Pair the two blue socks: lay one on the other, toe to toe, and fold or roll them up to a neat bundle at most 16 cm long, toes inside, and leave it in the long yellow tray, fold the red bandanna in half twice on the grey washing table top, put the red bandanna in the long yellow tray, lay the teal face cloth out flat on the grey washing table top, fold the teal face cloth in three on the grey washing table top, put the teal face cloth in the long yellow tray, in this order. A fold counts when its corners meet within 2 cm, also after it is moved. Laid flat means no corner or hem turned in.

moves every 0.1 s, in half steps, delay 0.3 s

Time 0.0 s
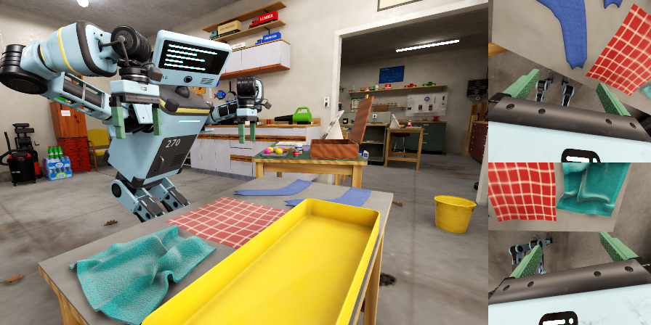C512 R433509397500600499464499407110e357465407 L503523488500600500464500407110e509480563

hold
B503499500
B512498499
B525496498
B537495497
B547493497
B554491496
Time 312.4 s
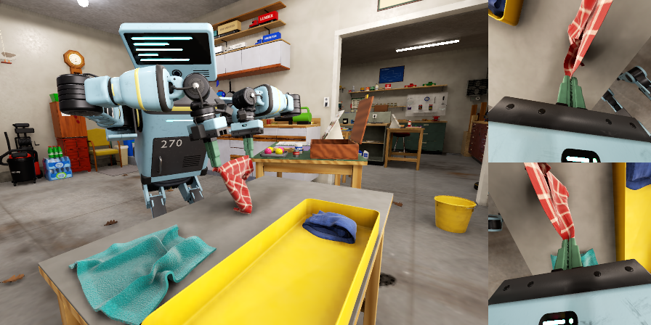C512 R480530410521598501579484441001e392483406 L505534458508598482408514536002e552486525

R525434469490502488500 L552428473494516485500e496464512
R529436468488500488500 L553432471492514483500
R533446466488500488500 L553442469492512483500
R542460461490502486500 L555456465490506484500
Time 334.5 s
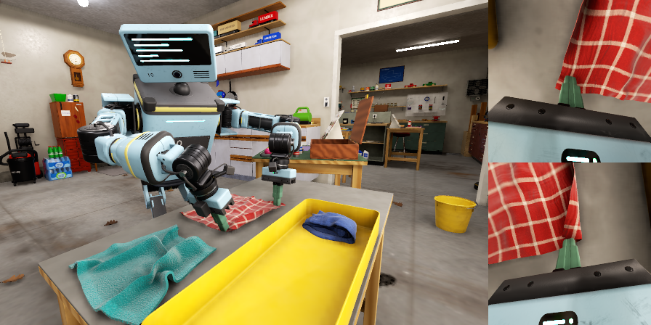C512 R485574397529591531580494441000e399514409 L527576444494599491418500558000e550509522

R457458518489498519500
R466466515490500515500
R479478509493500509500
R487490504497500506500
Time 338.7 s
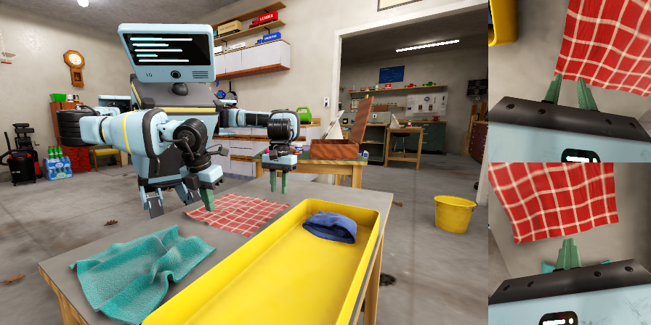C512 R475561402515597521584499445000e391503402 L529564444500600500416500554030e545503519

B499465548
B499465548
B500466546
B500469543
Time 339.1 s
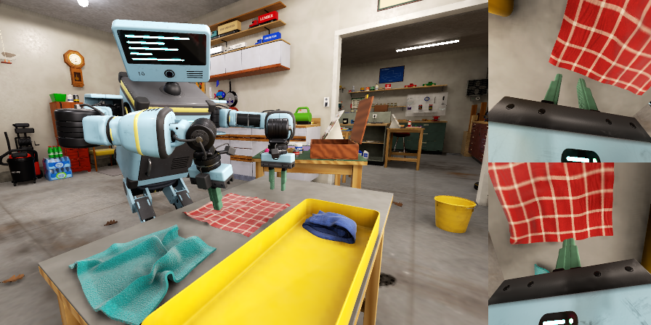C512 R481561403512597523590499456000e398503393 L529564453500600500410500543030e535503529

B499472538
B499476532
B499482525
B500488517
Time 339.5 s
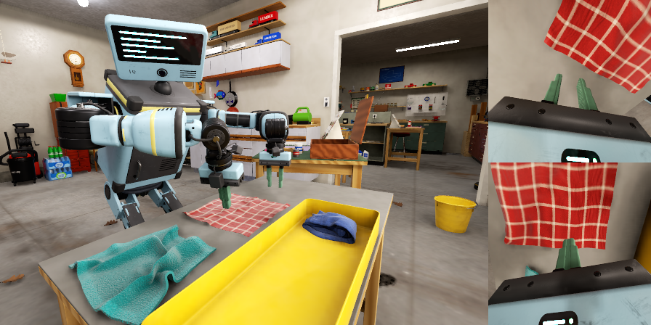C512 R487561406509597525595499469000e406503384 L527564461500600500405500530030e523503538

B500494509
hold
hold
hold
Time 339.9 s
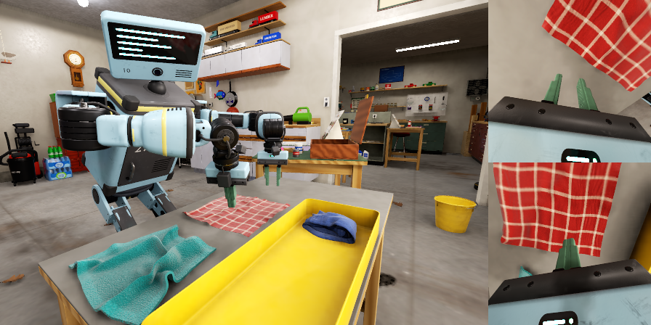C512 R490561408507597525597499477000e411503379 L526564466500600500402500522030e516503542

hold
R500500498500500500510 L500500498
R505502493498504502507 L503500490500504500500
R510502485494510503508 L507500477500510500500
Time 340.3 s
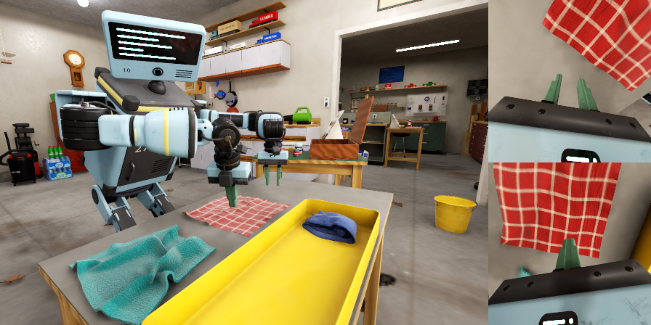C512 R491561408507597525597499477000e412503379 L526564467500600500402500522030e515503543

R516504474489518507500 L512502459500518500500
R521506465487524508510 L516502444500524502500
R526506459485526508500 L519502436502528502500
R526508457482528510508 L522502432502530500500
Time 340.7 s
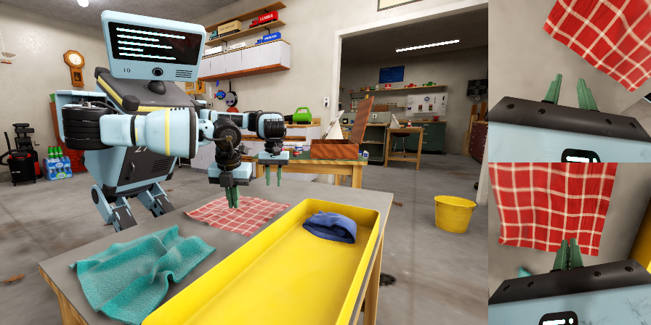C512 R492561406506597523597500474009e413503380 L527564464500600500403500525030e515503540

R526508457482528510500 L521502434500530500500
R524506461485526508503 L518502440500526500500
R518504470487518506500 L515502454500520500500
R511502481491512505500 L510500469498512500500
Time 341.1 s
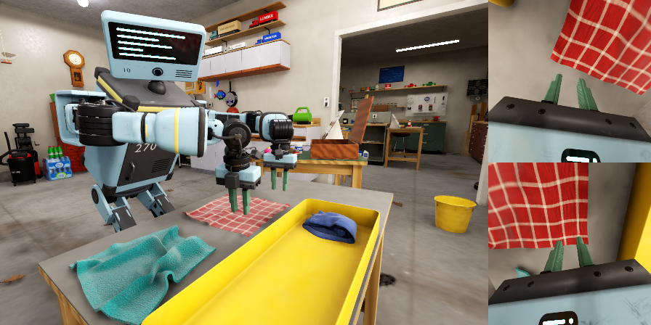C512 R497563398503599511590502456027e419501385 L531565451498600501410498544030e511504524

R505500491 L506500487498506498500
R503500496498502500500 L503500494
L500500498500502500500
hold
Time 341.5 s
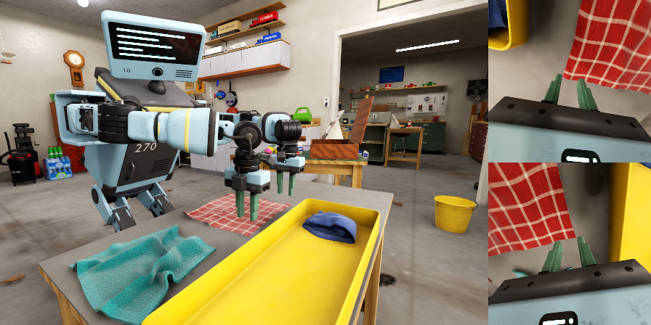C512 R501564392498600502582503443030e425501391 L534565441498600501418497557030e505504511

hold
hold
R502522502500498500500 L501522504
R501544506500496500500 L501544508
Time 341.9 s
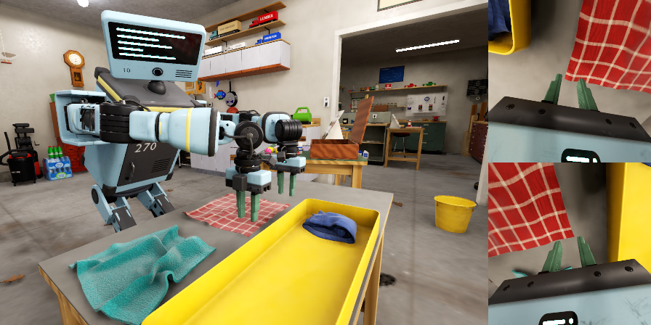C512 R501564391498600501581502442030e425501391 L534565440498600501419498559030e504504510

R501550506500496500500e503520506 L503550508
R501538504500496500500e507514509 L503540505
R500526502e505512507 L500526502
R500516500 L498516500
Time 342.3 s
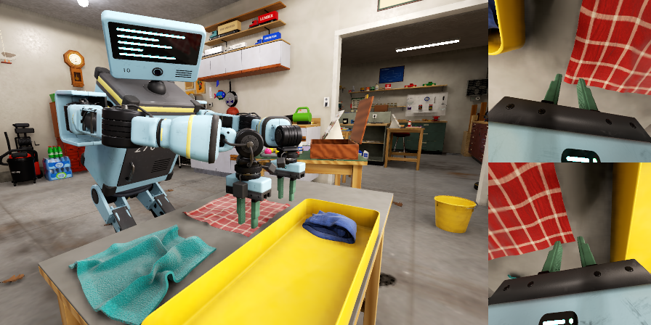C512 R501570392498600501582502443030e426504392 L535571441498600501419498559030e504507510

R500508500 L500508500
hold
R500500500
hold
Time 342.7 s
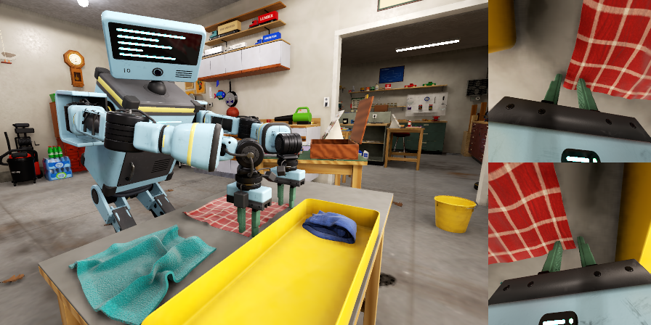C512 R501575392498600501583502444030e427506393 L535576442498600501419498559030e504510510

hold
R500502500 L500502500
R500504500 L500504500
R500506500 L500506500
L500506500
hold
R500508500500500500492 L500506500500500500493
R498506502 L498506502
R496506501500500500491 L498506502500500500488
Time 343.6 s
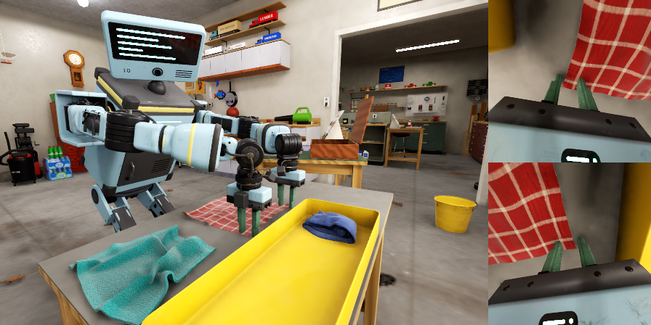C512 R501575392498600501583502444030e427507394 L535577442498600501419498559030e504510510

R495506503 L495506503
R494508503500500500492 L495508505500500500493
R491506505 L493506505
R491506505500500500495 L493506505
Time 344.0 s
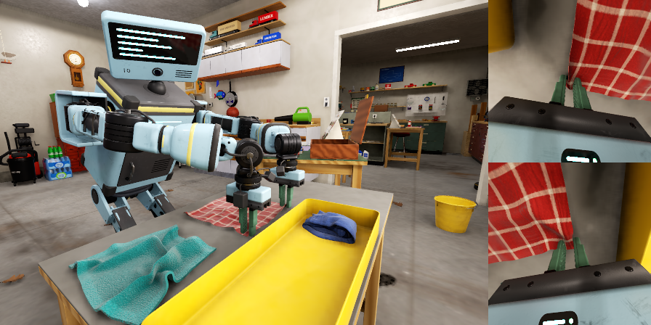C512 R501575393498600501583502444016e426506393 L534576442498600501419498559015e504510510

R493506505500500500495 L493506505
R492508503500500502500 L493506507
R494506503
L497508504
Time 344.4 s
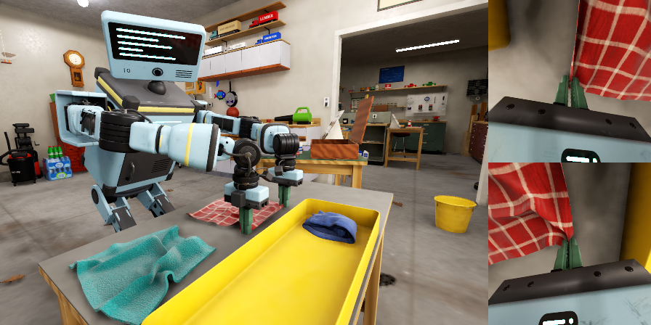C512 R500575394499600501583501444002e425506391 L533576443498600501419498559007e505511513

R498506502
hold
R498506500 L498508502
hold
R498506500500500500497 L498508502502498500497
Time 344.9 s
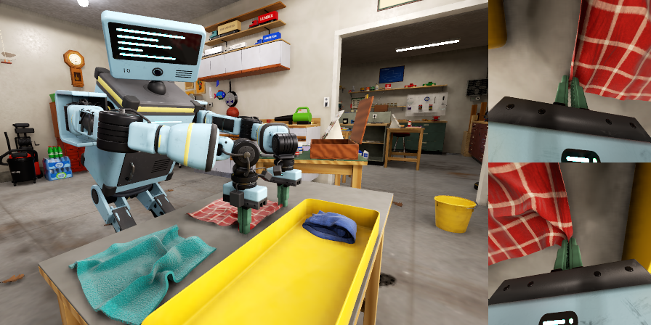C512 R499575394499600501583502444002e424506390 L532576444499600501419498559007e506511514

hold
hold
R500506500500500502504
hold
L500508502500500502497
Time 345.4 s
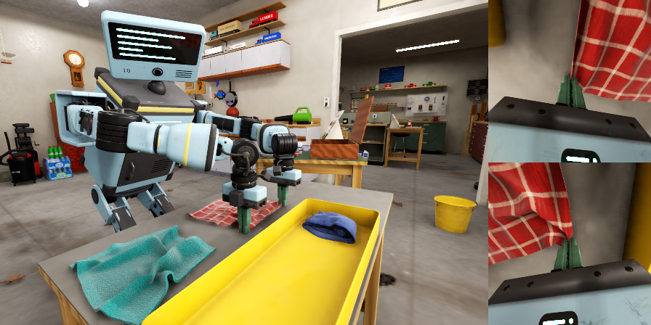C512 R499575394499600501583501444002e424506390 L532576444499600501419498558002e506511514

hold
hold
L500508502500500500504
hold
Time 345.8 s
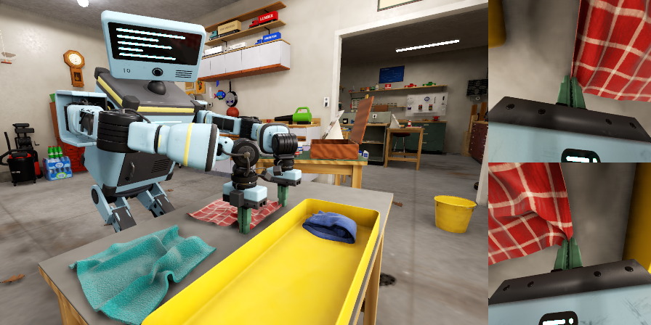C512 R499575394498600501583502444002e424506390 L532576444498600501419498558002e506511514

hold
R498500500500500500490 L500500502502500500490
R496490501500502498500 L497490504500500498500
R489474505498504498500 L491474509499500496500
R482460510495504495500 L486460514497500495500
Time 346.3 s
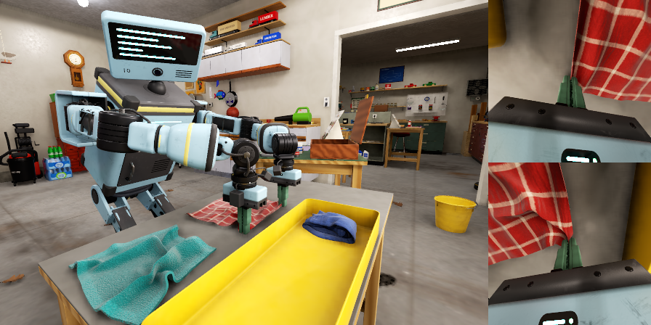C512 R499575394498600501583502444002e424506390 L532576444498600501419498558002e506511514

R475452517493504493500 L477450519495500493500
R469450520493502491500 L468450524493500491500
R460456525493500489500e455464463 L459454531491500489500e524474560
R453462532492500487500 L453460536490500486500
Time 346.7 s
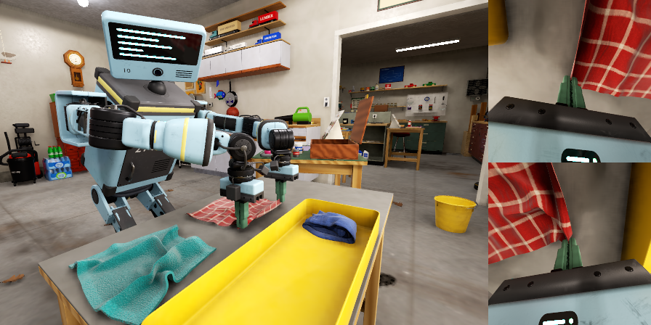C512 R497570395501600499582499443002e421503386 L530571445501600500419501558002e508508519

R449470535490500486500 L448470539490500486500
R449478533490500488500 L450480537492500487500
R460484525493500491500 L462488529493498489500
R476492515497500494500 L475492519
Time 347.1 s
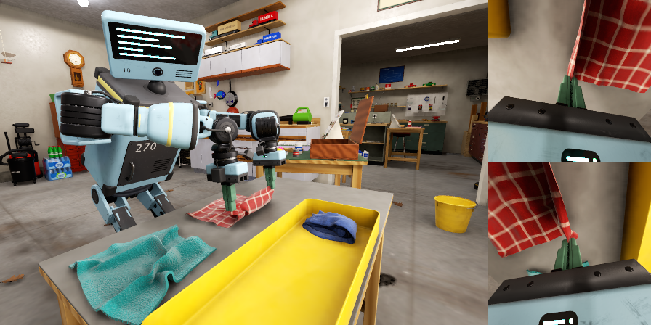C512 R488560401510599493581488442002e411496378 L522561451510599493419512558002e513503532

R489496507498500498500 L489496509498500498500
R496500501 L497500504
L500502502
hold
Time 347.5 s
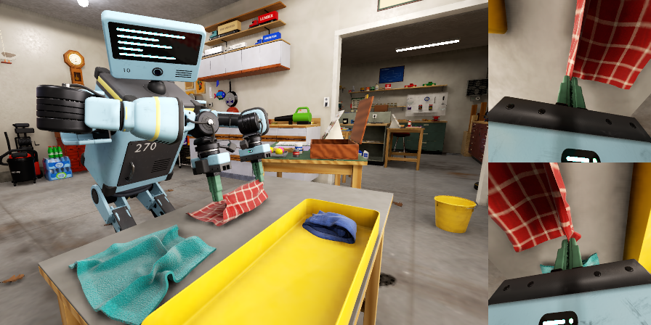C512 R480557406518598488580479443002e404494374 L513558457517598487420522556002e515502540

R500500500
hold
R498500500498500500500 L500502502
R493504505498500498500 L493504507500500498500
R484506510497500495500 L482508512499500496500
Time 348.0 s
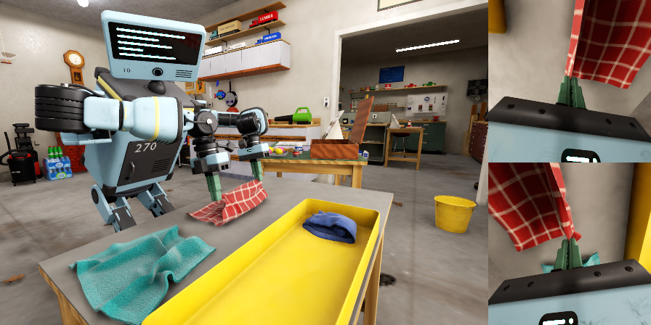C512 R479556407518598488579478443002e404493374 L512557458518597487421522556002e515502541

R473512518495500493500 L469512522495500493500
R462516525493500491500 L457516530493500491500e503504525
R458520528491500491500e485502492 L451518534493500489500e501506520
R457522530491500491500e489504494 L449522533493500489500e500514516
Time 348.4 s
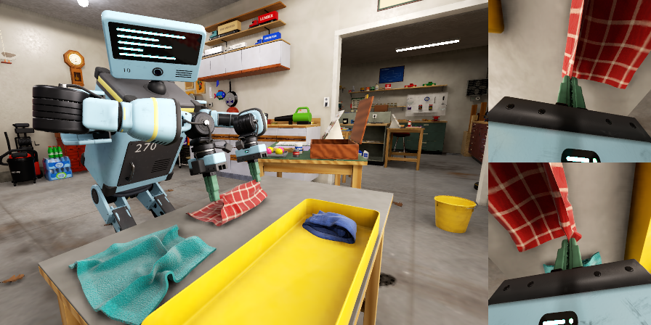C512 R477557409520597486579475444002e403494374 L510559459520597486421524556002e515503542

R458526528493500489500e491512495 L451526534491500489500e498518516
R460530525493500489500 L457530530493500489500
R464532523493500491500 L462532527493500489500
R469532522493500493500 L464534523493500491500
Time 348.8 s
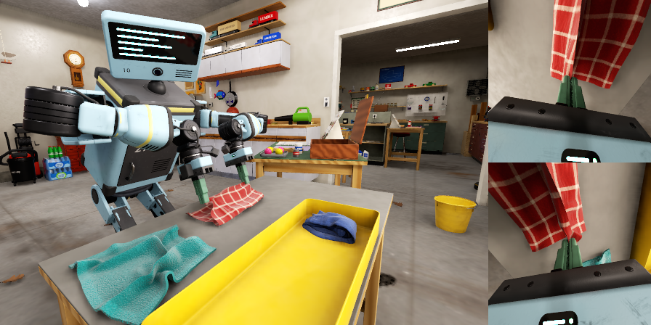C512 R468562415528594480577466446002e400495372 L499563466528594480424534555002e516505546

R473530518493500493500 L471530520495500493500
R480524515495500493500 L477524517497500495500
R486518510 L484518510
R494510503 L491512505498500498500
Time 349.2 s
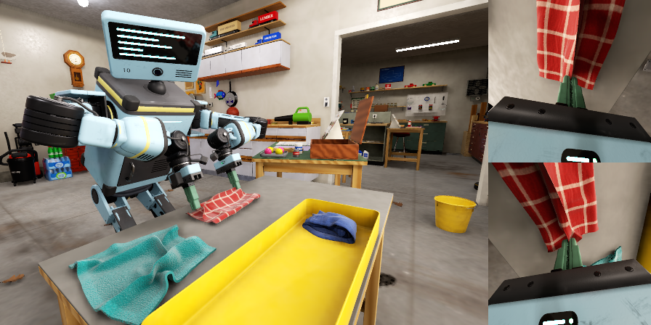C512 R461568420535591476574458447002e399500372 L490570472535590475426543553002e515510548

R498506500 L498506502
R498504500
R500502500498500500500
R500500500
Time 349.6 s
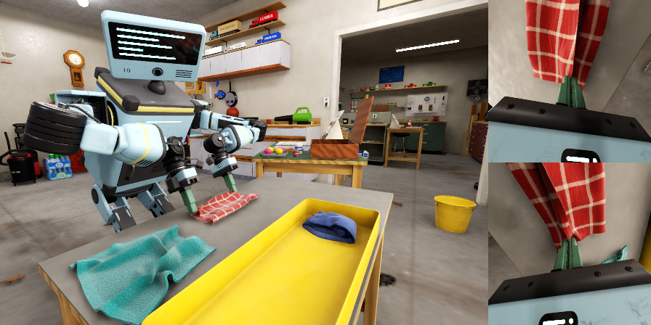C512 R458572422537589474573455448002e400503372 L487573474537589474427545552002e514514549

hold
hold
R505494497502500500500 L502494498502500500500
R509488491504500503500 L505488495504500503500
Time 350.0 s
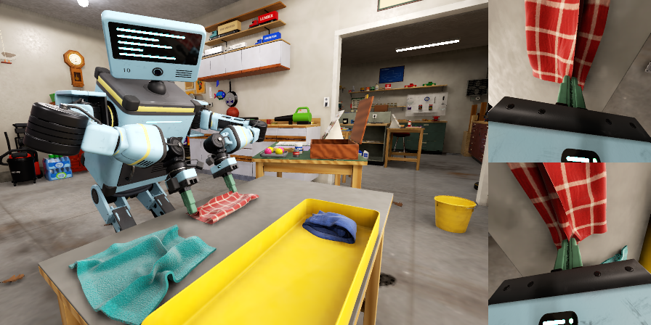C512 R458572422537589474573455448002e400503372 L487573474537589474427545552002e514514549

R514480484503500506500 L510480489505500507500
R517474480505500507500 L512474488505500509500
R521474479505500507500 L514474486505500507500
R521480479503500506500 L512480486503500505500
R514494484 L506494489
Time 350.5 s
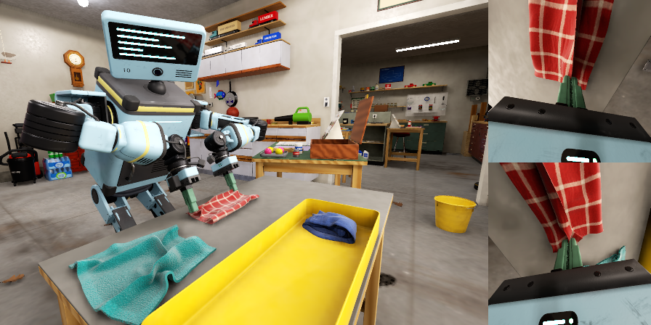C512 R460570420534591475574458448002e399501372 L489571473534591476426542553002e514512548

R503508492498500498500e498498500 L499510496498500498500e499500492
R489520505497500494500e498508500 L491520505497500494500
R482526512495500493500e500516500 L486526512495500493500
R482528512495502493500 L484528512495500493500
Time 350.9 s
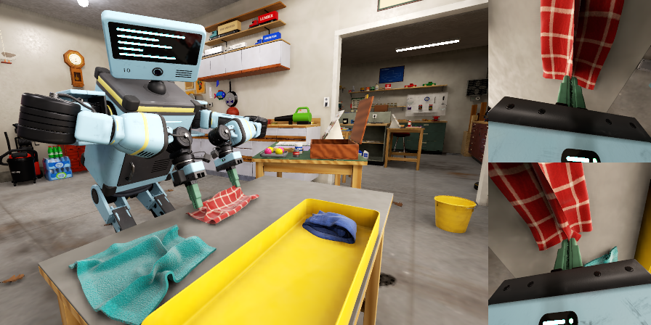C512 R464566416531593478576462447002e398498371 L491567470531593478425538554002e515509547

R486524510497500495500 L489524509497500494500
R491516507497500495500 L493516505
R495510503 L495510503
hold
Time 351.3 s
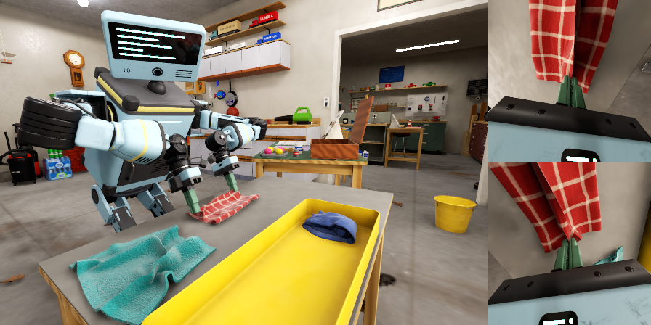C512 R461571418535590475573457447002e398501371 L488572471535590475427543552002e514512547

R500502500 L500502502498500498500
hold
L500500500500500500500
hold
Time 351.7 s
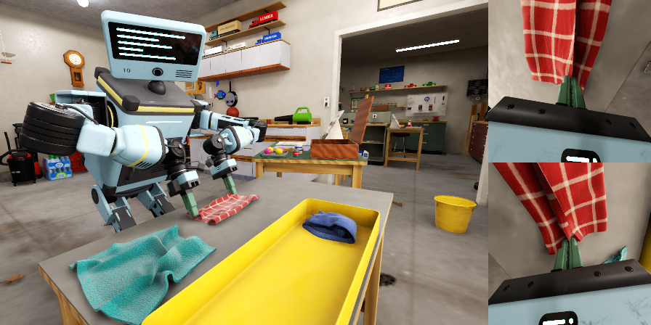C512 R460573419537589474572455448002e398503371 L487574472536590474427544552002e514514546

hold
R498500502
R496500501 L502500502
R496500501 L502502502
